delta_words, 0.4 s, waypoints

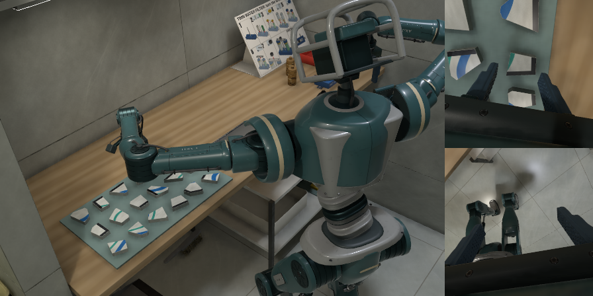R 415 768 1378, 0 100 0, 93 0 37, 110. L -343 974 1228, 0 100 -1, -55 0 84, 62. Base. Camera 1033, -3 59 81, 100 6 0

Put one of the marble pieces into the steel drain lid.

R tipaway 0 L right 1 down 32 away 9 tipaway 0 B500500500
